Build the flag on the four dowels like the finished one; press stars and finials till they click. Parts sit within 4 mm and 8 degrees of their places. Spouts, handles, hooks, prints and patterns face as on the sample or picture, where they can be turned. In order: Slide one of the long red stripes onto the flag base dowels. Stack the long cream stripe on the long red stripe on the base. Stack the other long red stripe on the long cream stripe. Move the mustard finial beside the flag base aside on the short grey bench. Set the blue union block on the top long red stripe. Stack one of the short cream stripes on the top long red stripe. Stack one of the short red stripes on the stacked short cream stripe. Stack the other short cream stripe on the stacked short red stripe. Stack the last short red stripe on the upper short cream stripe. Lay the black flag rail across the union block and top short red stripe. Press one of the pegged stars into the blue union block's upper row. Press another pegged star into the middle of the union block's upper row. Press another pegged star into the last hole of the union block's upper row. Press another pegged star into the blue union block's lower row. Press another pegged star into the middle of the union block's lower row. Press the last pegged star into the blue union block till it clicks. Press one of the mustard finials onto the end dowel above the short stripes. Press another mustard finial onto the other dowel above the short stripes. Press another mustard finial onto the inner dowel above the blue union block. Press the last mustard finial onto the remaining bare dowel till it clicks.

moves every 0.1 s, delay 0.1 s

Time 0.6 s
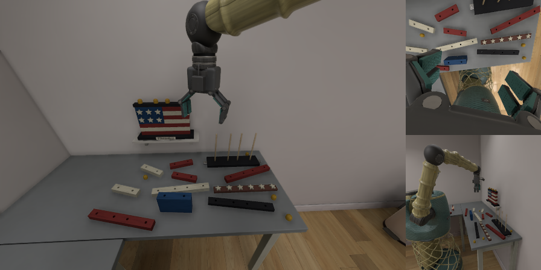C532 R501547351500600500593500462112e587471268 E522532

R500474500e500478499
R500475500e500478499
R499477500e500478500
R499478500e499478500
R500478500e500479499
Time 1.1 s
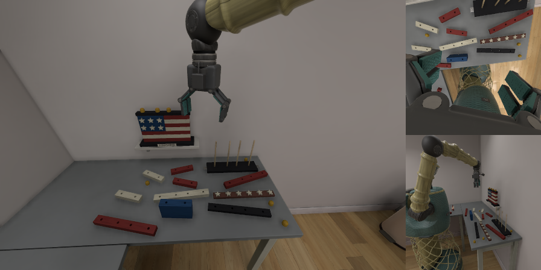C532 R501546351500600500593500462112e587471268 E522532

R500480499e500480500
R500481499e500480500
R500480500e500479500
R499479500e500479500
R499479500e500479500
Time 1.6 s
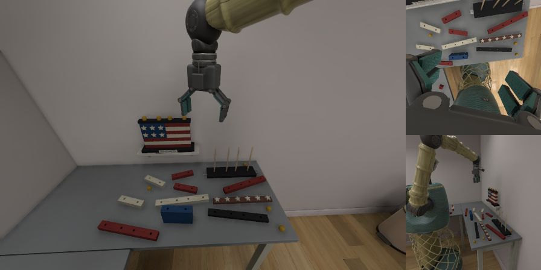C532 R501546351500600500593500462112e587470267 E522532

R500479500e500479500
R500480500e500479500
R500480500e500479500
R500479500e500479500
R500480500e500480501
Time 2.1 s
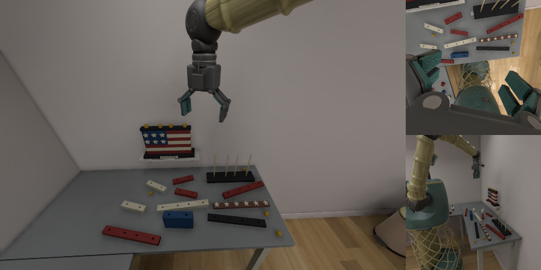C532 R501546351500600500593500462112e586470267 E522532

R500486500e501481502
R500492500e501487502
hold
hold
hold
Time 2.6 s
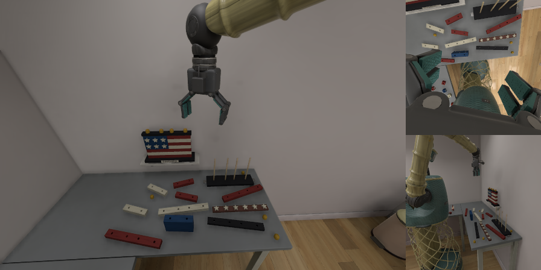C532 R501548351500600500593500462112e587470268 E522532

hold
hold
B499500502
B493500512
B484500527
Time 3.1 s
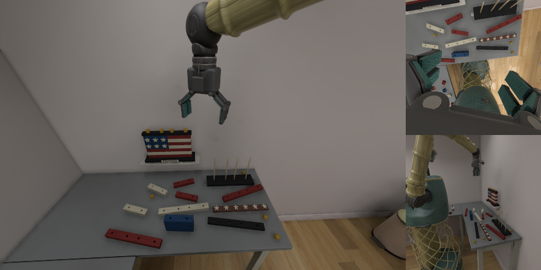C532 R501548351500600500593500462112e587470268 E522532

R496499498 B476499543
B469498556
B463498564
B459498568
R500498498 B459497570
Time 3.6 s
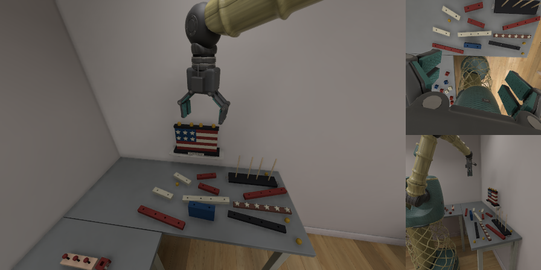C532 R500548351500600500593500462112e589470267 E522532

B461497568
B465498559
B470498549
B477499538
R502500500 B486499523
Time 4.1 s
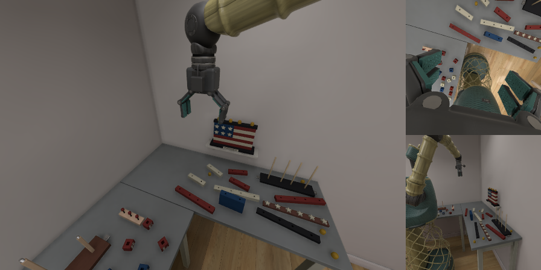C532 R500548351500600500593500462112e588470268 E522532

hold
R503501502
hold
hold
hold
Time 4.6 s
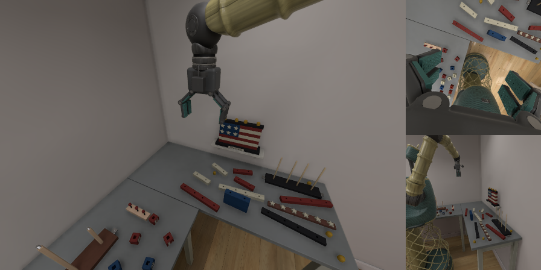C532 R501548351500600500593500462112e586470268 E522532

hold
hold
hold
hold
hold
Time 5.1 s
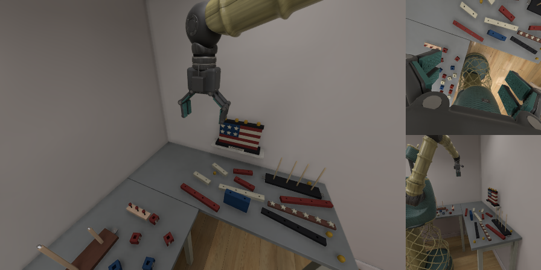C532 R501548351500600500593500462112e587470268 E522532

E488504
E461514
E428525
E402535
E394537
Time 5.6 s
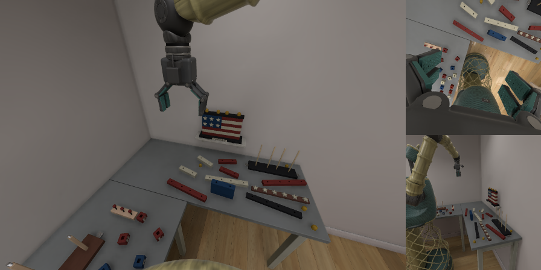C536 R478546349500600500598500480112e578468284 E511536

E406533
E436523
hold
hold
hold
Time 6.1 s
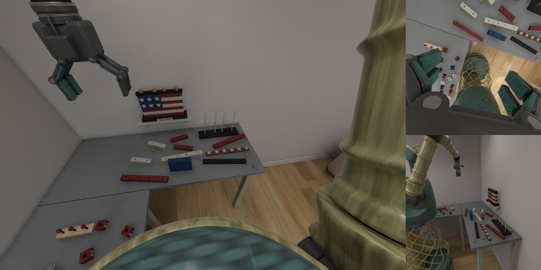C544 R433543333500600500598500519112e551465310 E489544

hold
hold
hold
R501508501501498501460
R502517502501495501460
R504531503502490502460
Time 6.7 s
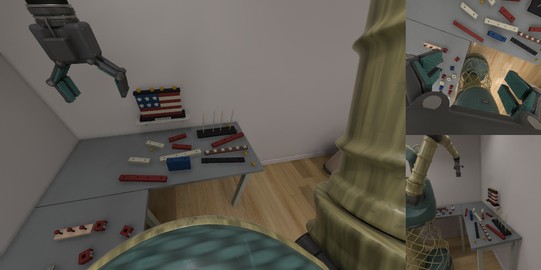C544 R433546333499600501597501522104e550465311 E488544

R505543505503486504460e509512520
R506549506503485505483e510516524
R506553506504484505500e509517524
R506552506504484505500e507516522
R506552505504484504500e505517522
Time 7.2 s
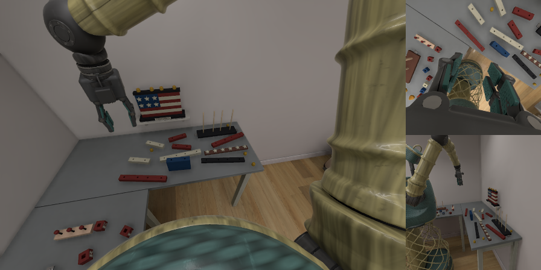C544 R436570335491599506588505547053e554472321 E488544

R506552505504483504500e504518523
R506553506504483505500e503519523
R507551506504484505500e502518522
R507552505504484505500e500520521
R506552505503484505500e497520521
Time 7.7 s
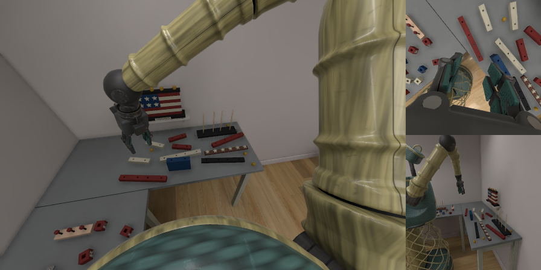C544 R439599338480598508568508573053e556482333 E488544

R506553506504484504500e495522521
R506551506504484504500
R507553505504483505500
R507552506504484505500e490522519
R506552506504484504500e489526521
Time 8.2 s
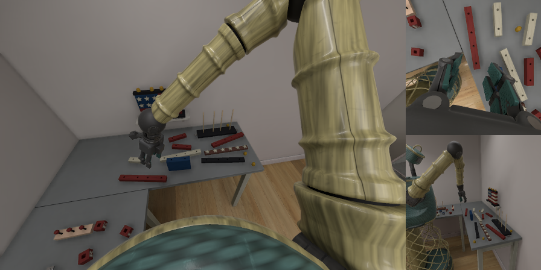C544 R443628341469595507541507591053e553494345 E488544

R506553506504484504500e489528521
R506552506504484505500e491532521
R506550505504484505500e496538524
R506546505504485504500e502542525
R504535504503489503500e505536520
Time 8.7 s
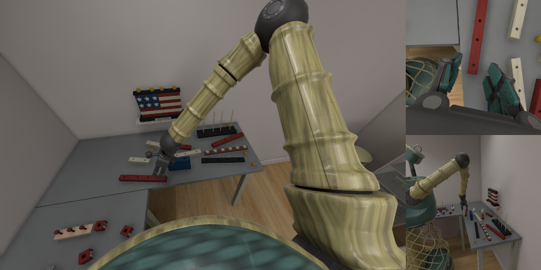C544 R446656344460592502511503599053e548511357 E488544

R502522502502494502500e505525513
R500510500501497501500
hold
hold
hold
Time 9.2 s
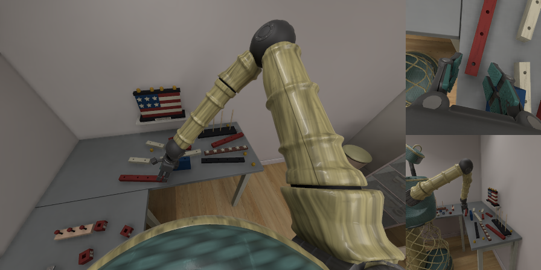C544 R447665345458591500502501600053e549522363 E488544

R501505501
R501512501
R500519501501500500500
R500521501
R500519501
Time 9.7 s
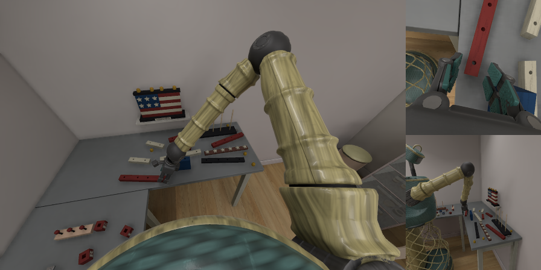C544 R447671345458591501502500600053e550528366 E488544

R500514500
R500508499
hold
hold
hold
R500500499500500500460
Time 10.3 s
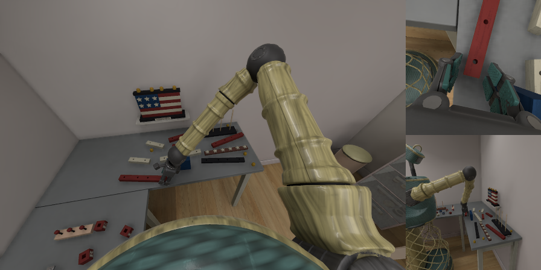C544 R447676345458591501503500600053e551536369 E488544

R500500500500500500460
R500500500500500500460
R500500500500500500470
hold
hold
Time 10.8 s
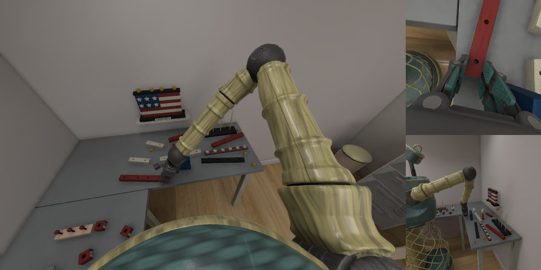C544 R447676345458591501503500600030e551536369 E488544

R500495500
R500488499
R499475499
R500460500500499501500
R504452504e501443473
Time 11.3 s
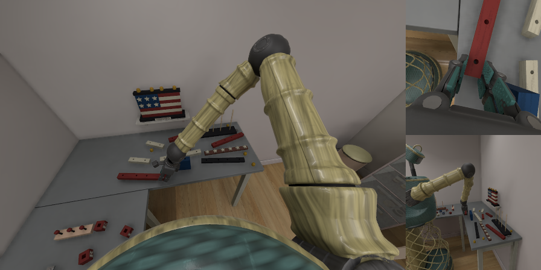C544 R447668345458591501502500600030e551530366 E488544

R511451510500498500500e513448472
R519456518499497500500e535467480
R528465527e558491491
R534475533499498500500e570512500
R536482536500498500500e572523501
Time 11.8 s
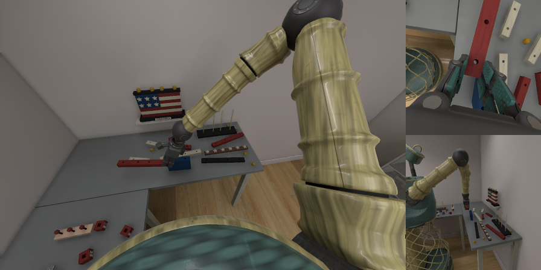C544 R457646355458591499499500600030e565509356 E488544

R537486536500498501500
R537488536
R537489536500499500500e553524493
R538490537500498500500
R537490537500498500500
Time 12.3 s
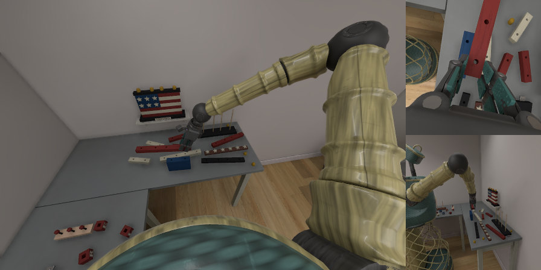C544 R477639375458591498495500600030e600522354 E488544

R537490537
R537489537501499500500e535519488
R537489536500498500500
R538489537500498500500
R537490537
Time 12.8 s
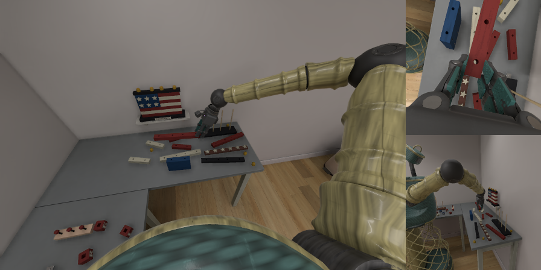C544 R498633395458591496491501600030e620533347 E488544

R536489536500499501500e521513491
R536489536500498500500e518514493
R538490537501498500500e514512494
R538490537e511510495
R537489537500499500500e508509497
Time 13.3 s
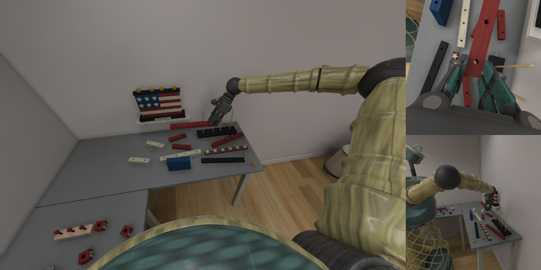C544 R519627415458591495488500599030e630540343 E488544

R537488536500498500500e505508499
R536489536e503507500
R537490537501499500500e500505502
R537490537500499500500e498506504
R537490537500498500500e495506506
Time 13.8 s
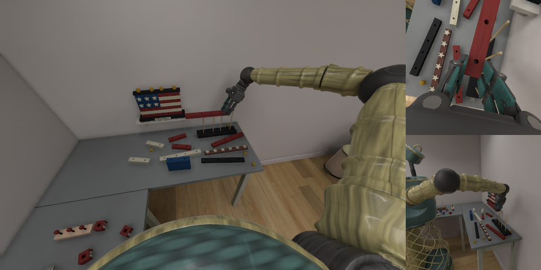C544 R539622435458591493485500599030e633544343 E488544

R533492533e494507507
R526496526501499500500
R517499517
R507500508
R501500502
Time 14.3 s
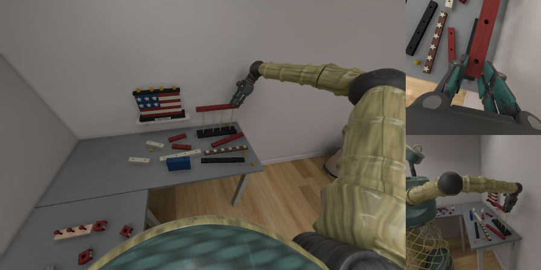C544 R554619449458591492482500598030e630547346 E488544

hold
R499499499500500500500
hold
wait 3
R498499499
hold
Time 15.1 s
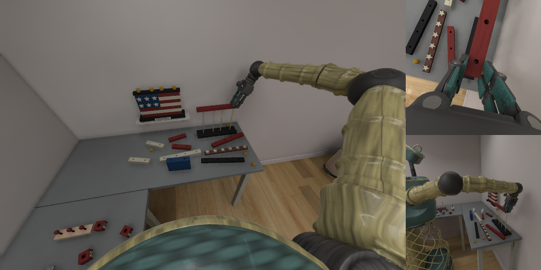C544 R554619449459591493483500598030e630547346 E488544

hold
hold
R504501501
R508504503
R510507503
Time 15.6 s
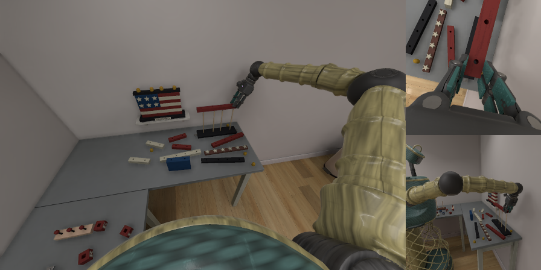C544 R555620450459591493483500598030e630547346 E488544

R509507503501501501500
R505505502
R501504500
R499504499
R499505500
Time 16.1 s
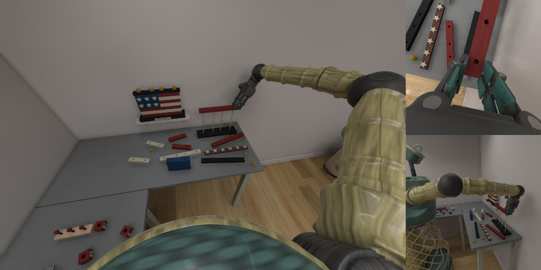C544 R558624451458591494483499599030e631549346 E488544

R500506500
R500505499
R499503499
hold
hold
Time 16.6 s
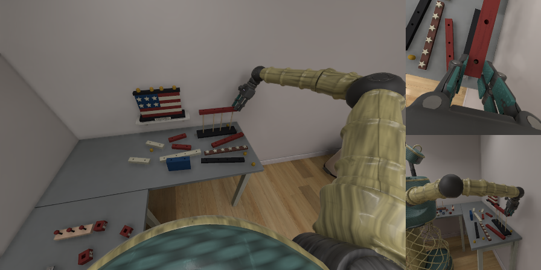C544 R558626451458591494483499599030e631550346 E488544

hold
R499505500
R499513500
R499525500
R500533500e499516505
R500539500500500500500e499519505
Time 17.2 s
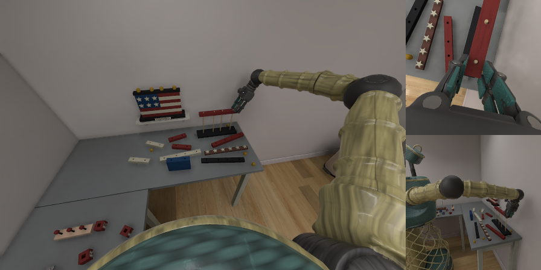C544 R558632451458591494483499599030e630552347 E488544

R500540499e499520505
R499539499
R499539500
R499539500
R500537500
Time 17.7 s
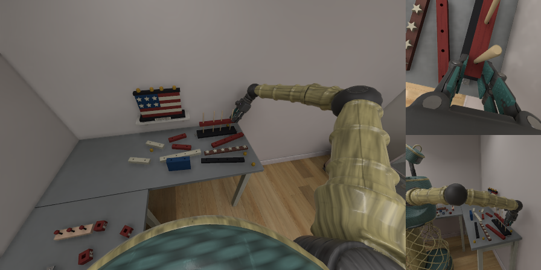C544 R558655451459591493483499599030e628562351 E488544

R500532500
R500524500
R499514500
R499509500
hold
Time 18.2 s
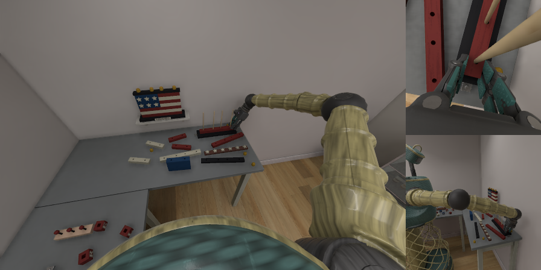C544 R558670451458591494483499599030e626569353 E488544

hold
hold
hold
R499501500500500500522
hold
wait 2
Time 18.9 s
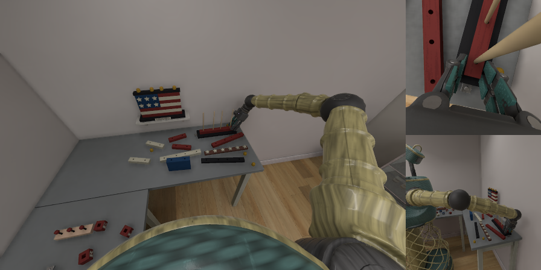C544 R558671451458591494483499599047e625570353 E488544

hold
hold
R503497500
R509493501e506501496
R518486502
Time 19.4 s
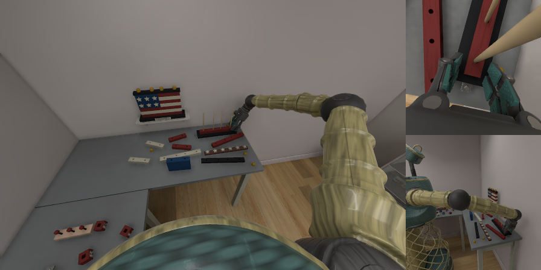C544 R559671451458591494483499599052e626570353 E488544

R527480502
R527480496
R519487484
R505494472500499500500
R489497462
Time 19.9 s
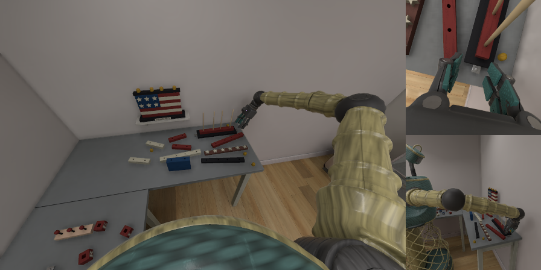C544 R571663448458591494483499599052e633567347 E488544

R475498459499498500500e517492484
R464498463499498500500e508495492
R457499467499498500500e501494498
R455499470e495491503
R454498473500498500500e492492506
